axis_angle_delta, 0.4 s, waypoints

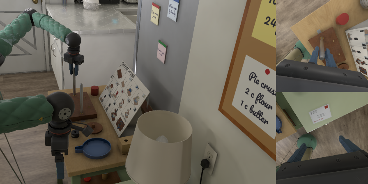R 497 -549 303, 0 0 -100, 0 -100 0, 110. L 514 348 188, 0 0 -100, 87 -49 0, 23. Base. Camera 564 -1275 968, 19 86 -48, 98 -17 9

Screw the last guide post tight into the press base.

right position: 0.0 0.0 0.0; rotation: -0.95 -0.32 0.05 0.1
left position: 0.0 0.1 0.1; rotation: 0.01 0.00 1.00 51.2
